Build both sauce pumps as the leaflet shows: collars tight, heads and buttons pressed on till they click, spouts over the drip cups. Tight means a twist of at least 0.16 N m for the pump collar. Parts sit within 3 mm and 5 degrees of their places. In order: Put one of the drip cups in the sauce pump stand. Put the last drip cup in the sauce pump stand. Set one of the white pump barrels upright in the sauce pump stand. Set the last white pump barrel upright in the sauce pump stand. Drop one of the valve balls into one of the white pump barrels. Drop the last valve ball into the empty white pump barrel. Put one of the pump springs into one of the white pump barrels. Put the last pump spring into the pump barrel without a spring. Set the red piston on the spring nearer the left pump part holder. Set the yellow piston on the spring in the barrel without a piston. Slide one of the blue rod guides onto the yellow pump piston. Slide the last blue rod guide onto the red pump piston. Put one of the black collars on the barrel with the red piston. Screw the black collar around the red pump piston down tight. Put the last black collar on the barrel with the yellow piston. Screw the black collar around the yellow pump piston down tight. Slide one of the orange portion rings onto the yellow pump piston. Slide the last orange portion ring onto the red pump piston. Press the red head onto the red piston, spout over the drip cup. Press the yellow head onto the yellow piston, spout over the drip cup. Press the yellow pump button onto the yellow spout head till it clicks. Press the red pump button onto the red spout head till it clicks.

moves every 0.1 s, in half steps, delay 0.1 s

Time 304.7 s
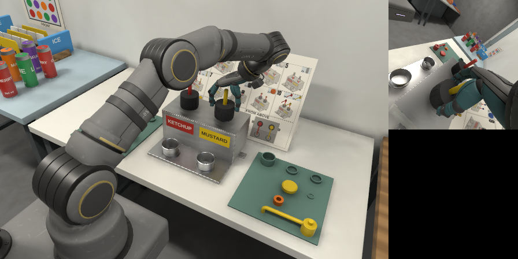C536 R525612433500600500410500543062t512502605i520576605m506576606e490555376

Rt500503500i500495500m500495500
R500502500498502499500i500495500
Rt500503500i500495500m500495500
Rt500503500i500499500m500495500
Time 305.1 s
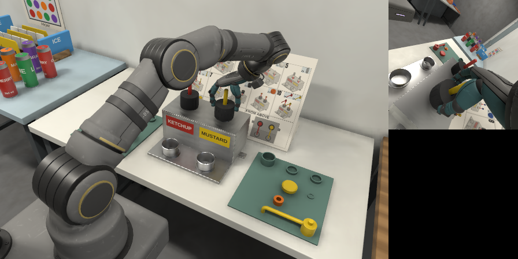C536 R525612433500600500410500543055t513504605i520572605m506572606e490555376

R501502498500502500500t500498500m500499500
Rt500504500i500497500m500498499
Rt501511500i499494500m500495499
R502502501500504500500t501515499i499492499m500492498
